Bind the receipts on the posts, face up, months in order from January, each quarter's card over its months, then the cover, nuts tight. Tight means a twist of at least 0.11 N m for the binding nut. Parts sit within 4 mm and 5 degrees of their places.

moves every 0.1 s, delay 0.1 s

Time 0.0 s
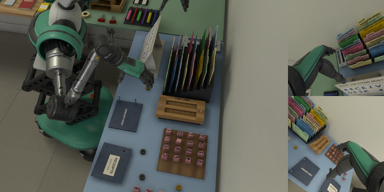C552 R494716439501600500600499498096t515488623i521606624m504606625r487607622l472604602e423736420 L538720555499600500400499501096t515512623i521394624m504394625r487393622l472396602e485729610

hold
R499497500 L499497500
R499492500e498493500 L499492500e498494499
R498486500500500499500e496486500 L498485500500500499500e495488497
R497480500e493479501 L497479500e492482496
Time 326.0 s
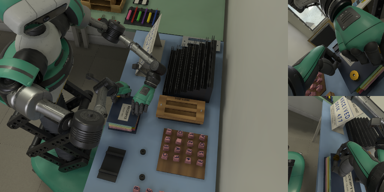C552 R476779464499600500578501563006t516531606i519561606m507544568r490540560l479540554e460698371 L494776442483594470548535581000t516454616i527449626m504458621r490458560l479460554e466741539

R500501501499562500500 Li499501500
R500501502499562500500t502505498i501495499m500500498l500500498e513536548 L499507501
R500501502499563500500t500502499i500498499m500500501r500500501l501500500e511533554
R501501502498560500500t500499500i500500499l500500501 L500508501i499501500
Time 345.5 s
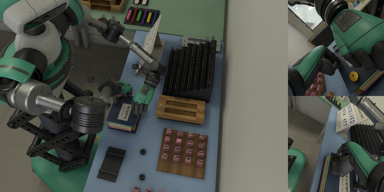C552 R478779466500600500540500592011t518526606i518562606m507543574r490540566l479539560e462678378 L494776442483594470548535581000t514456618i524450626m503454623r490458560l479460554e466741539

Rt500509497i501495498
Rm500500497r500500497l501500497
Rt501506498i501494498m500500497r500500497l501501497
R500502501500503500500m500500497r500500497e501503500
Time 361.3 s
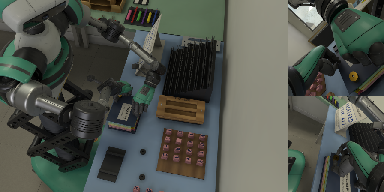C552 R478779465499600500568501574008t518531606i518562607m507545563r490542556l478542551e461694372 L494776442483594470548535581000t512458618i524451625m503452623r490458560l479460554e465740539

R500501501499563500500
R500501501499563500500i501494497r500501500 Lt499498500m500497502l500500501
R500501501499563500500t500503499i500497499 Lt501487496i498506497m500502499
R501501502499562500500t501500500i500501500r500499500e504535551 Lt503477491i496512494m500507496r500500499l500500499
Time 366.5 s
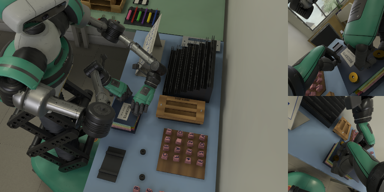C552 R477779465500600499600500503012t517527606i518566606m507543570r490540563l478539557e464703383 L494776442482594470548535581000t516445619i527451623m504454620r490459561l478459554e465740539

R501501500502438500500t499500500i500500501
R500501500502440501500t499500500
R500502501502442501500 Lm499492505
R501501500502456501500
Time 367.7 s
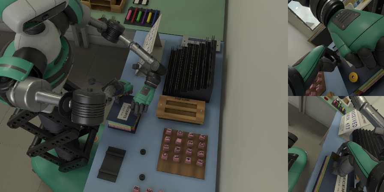C552 R478776466500600500539500592017t516525606i517570608m507543572r490540565l479539558e461675378 L494776442482594470548535581000t516447618i527451623m504455620r490459561l478459554e465740539

R500490501499515500500e498507492
R501492501500516500500i500499499l500500501
R501493501500516500500 Lm498491505
R501494501500516500500m499500501
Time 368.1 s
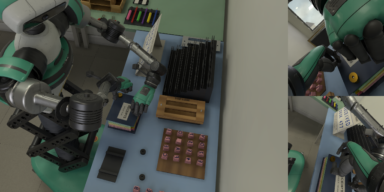C552 R478771466500600500557500582018t517524607i517570608m507543574r490540566l478539559e461679374 L494776442482594470548535581000t516447619i527451623m504455620r490459561l478459554e466740539

R500495501500514500500
R500496500500510500500
R500497500500506500500
Lt494510503
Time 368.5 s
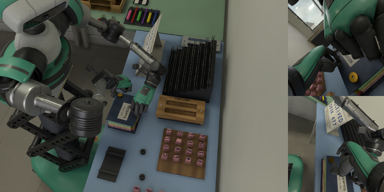C552 R478769466500600500571500571017t517524607i517570608m506543574r490540566l478539559e461682374 L494776442482594470548535581000t515449619i527451623m503453622r490459561l478459554e465740539

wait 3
Li502498501
R501501500
hold
hold
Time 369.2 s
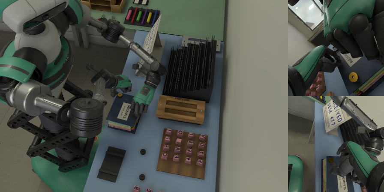C552 R478770467500600500572500570017t517524607i517570608m506543574r490540566l478539559e461682374 L494776442482594470548535581000t515449619i527451623m503452622r490459561l478459554e465740539

Li502499501
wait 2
Rt500498504i500504506m500500504
Rt501489513i498514515m499504521
Rt500476517i504527517m499527543
Rt498470511i506529508m500552543 Li501499500
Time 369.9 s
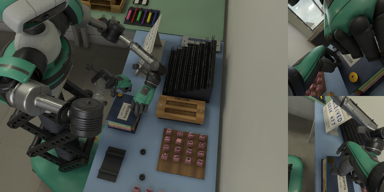C552 R478770467500600500572500570031t518517616i516581620m505544590r490540566l478539559e461682374 L494776442482594470548535581000t515450619i527451624m503451623r490459561l478459554e466740539

Rt499476503i504517501m501552526
Rt498488499i504507499m501536507 Lt495509502
Rt499495499m501517500
hold
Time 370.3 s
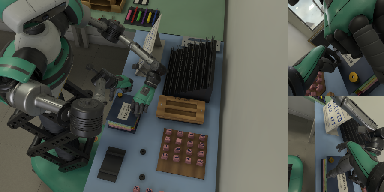C552 R478770467500600500572500570096t516489623i523606624m506602626r490540566l478539559e461682374 L494776442482594470548535581000t514451619i527451623m503451623r490459561l478459554e465740539

Rt500506501i501498501m500497500
R500500499t500512501i500492501m500490500
R499500499t500512501i500489501m500489500
Rt500512500i500488500m500489500
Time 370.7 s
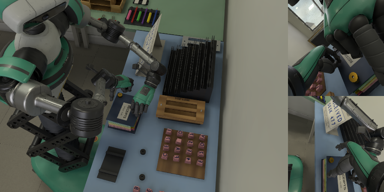C552 R478770466500600500572500570086t515497625i524599626m506598626r490540566l478539559e461682374 L494776442482594470548535581000t514452619i527451623m503451623r490459561l478459554e465740539

R499501500t500511500i500489500m500488500 Li501500500m499495503
Rt500512500i500489500m500488500 Li500501500
R500502500t500513500i500489500m500488500
Rt500511500i500489500m500488500
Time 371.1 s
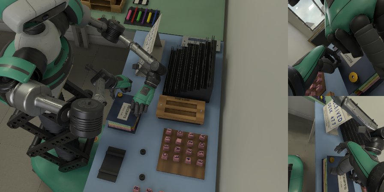C552 R477770467500600500572500570057t515512625i524584626m506584626r490540566l478539559e461683374 L494776442482594470548535581000t514453619i527451623m503451623r490459561l478459554e465740539

R501502500t500509500i500488500m500488500 Lt496507502
Rt500498500i500499500m500499500
R500502500t500504499i500497499m500497499r500500499l501500499 Li499501500
R500502499t500501500i500496500m500497500r500501500l501500500
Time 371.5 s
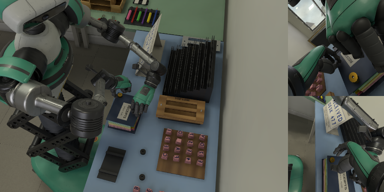C552 R478770467500600500572500570040t515519625i524575626m506574626r490540566l478539559e461683374 L494776442482594470548535581000t513454620i527451623m503451623r490459561l478459554e465740539

Rt500504500m500495500 Lt499495498i497505498m499500500
R501501500t500504500i500496500 Lt501484493i496509496m499506496r500499499
R501502500t500506499m500497499r500500499 Lt503479490i495511495m500509495r500499498l501500498
Rt500501500m500499500r500499500 Li495510496m502509495r500499497l501499498
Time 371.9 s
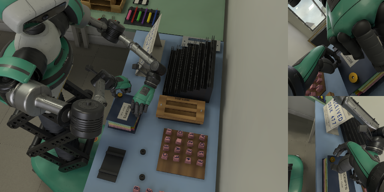C552 R477771466500600500572500570030t515524624i524569625m506569625r490541566l479539559e461684374 L494776442482594470548535581000t514448617i526453623m502450623r490459560l478459554e465740539

R501502500t500502500i500498500m500498500 Lt502490495l500499498
R501502500t499499500i500499500m500501500 Lt502496499r500499498l500499498
Ri500501500 Lt502496499i495508496r500499498
R500502500i500501500
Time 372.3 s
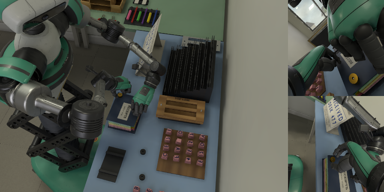C552 R477772466500600500572500570027t515526624i524568625m506568625r490540566l479539559e461684374 L494776442482594470548535581000t515438614i525455623m504457620r490457557l478458552e465740539

Lt502498500i496507497m501501500r500499498l500500499
R501503500 Lt501505504i497504498m501498502r500499498l500499498
R501504500 Lt500513507i498500500m502495504r499499498
R501505500 Lt498518508i499497500m501492504
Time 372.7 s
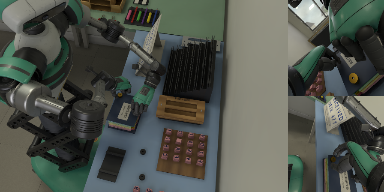C552 R478773466500600500572500570029t515525624i524569625m506569625r490540566l479539559e461685374 L494776442482594470548535581000t516439615i525454623m505456621r490456555l478457550e465740539

R501504500 Lt497518508i500498500r500501502l501501502
Lt496518508r500502504l501502503
Lt496518508i501498499l501502504
Lt496518508r500501503
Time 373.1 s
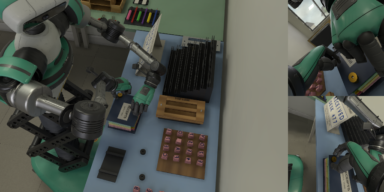C552 R478774467500600500572500570029t515525624i524569625m506569625r490540566l479539559e461686374 L494776442482594470548535581000t517440616i525452623m505455621r490458557l478459552e465740539

Lt495518508m500492503l500500502
Rt500502500i500498500m500498500 Li501498501l500500501
Rt501503500m500499500 L500507501i502498501r500500501
R501500499t501511498i499495499m500495499r500501498l500500498
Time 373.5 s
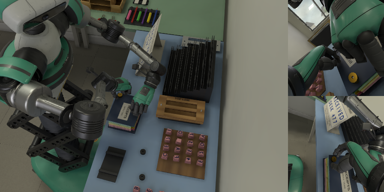C552 R478774466500600500572500570026t515527624i524567625m506568625r490540566l479539559e461686374 L494776442482594470548535581000t517441618i525452622m505454620r490459560l478459554e465740539

Rt502519494i499490497m500491497r500500497 Lt494517506i502498501l501500501
Rt502526491i498487496m500487495r500500497l500500497
Rr500500497 Li501498502
Rt503524491i498487496m500493498r500500497l501501498
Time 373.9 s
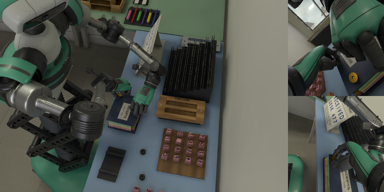C552 R477774466500600500572500570012t515534623i523563624m506559622r490540563l479539556e461686374 L494776442482594470548535581000t517443619i526452622m505454620r490458560l479460555e465740539

R501499501499503500500t503525490i499486496m499492498r500500497l501501498 Li502498502
R501499501499506500500t503526489i499485495m499492497r500500497l500501498 L499508501m499493504
R501500501500507500500i498485495m499492496l500500498 Lt493515504
R501500501500507500500r500501497l500500498 L499508501
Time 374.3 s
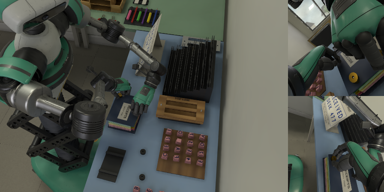C552 R477774466500600500576500565010t515534623i524562625m505557622r490540559l479540554e462687374 L494776442482594470548535581000t516445619i526452623m505454621r490458560l479460555e465740539

R501499502500507500500t504526489m500495498l500501498 Lm500493504
R501500502500507500500
R501500502500507500500r499501499l500501499
R501500502500507500500 Li503497501
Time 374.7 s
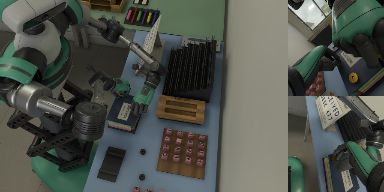C552 R477774466500600500582500557009t514535623i524562625m505556622r490541557l478541552e462689375 L494776442482594470548535581000t516446619i526452623m505455621r490458560l479460555e465740539

R501500502500507500500 Lt493513504
R501500501500508501500t506526489i497485495m501497499r500502499l500500499 Lm499492504
R501500501500508501500 L499507501i503497502
R501500502500507500500
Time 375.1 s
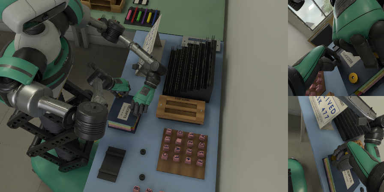C552 R477774466500600499588501548009t513535623i523563625m506556622r490543556l478542551e463691377 L494776442482594470548535581000t516446619i526452623m504455620r490458560l479460555e465740539

R501500502500507500500 Lt493513504
R501500502500507500500t508525489i498484494m500496498
R501500502500506500500
R501500502500504500500
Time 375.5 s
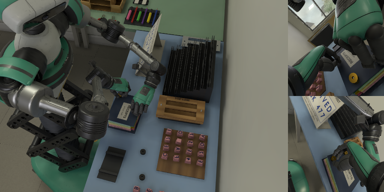C552 R477774466500600499592500540009t512536623i525562625m506557622r490543556l478542551e464692378 L494776442482594470548535581000t516446619i526452623m504455620r490458560l479460555e465740539

R502500502501503500500
R502500502501502500500t510525489i496484494m500495498 Lt492513504
R501500502500502500500
R501500502500503500500 Li504497502
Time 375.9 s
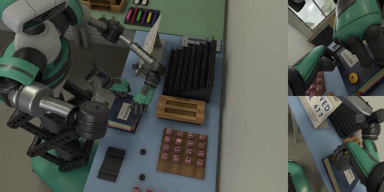C552 R477774466500600499593500537009t512536623i524562625m506557623r490543556l478542551e464693379 L494776442482594470548535581000t516446619i526452623m504455620r490458560l479460555e465740539

R502500502500503500500t512525489
R502500502500503500500
R501501502500503500500 Li504496501
hold
